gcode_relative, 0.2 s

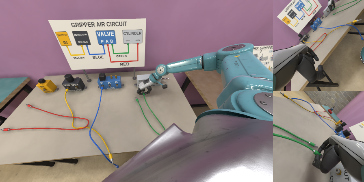R 432 -324 894, 0 0 -100, 50 86 0, 1, tips 18 35 106, 19 57 108, 6 45 63. L 330 371 979, -1 0 -100, -73 68 0, 9, tips 18 -30 106, 18 -65 107, 7 -43 74. Base. Head -35 49. Camera 117 -44 1408, 54 -37 -75, -57 -82 0

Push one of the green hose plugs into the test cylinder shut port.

T1 G91 G1 X0.0 Y0.0 Z0.0 A0.0 B0.0 C0.0 S0.0
T2 G91 G1 X0.0 Y0.0 Z0.0 A0.0 B0.0 C0.0 S9.6
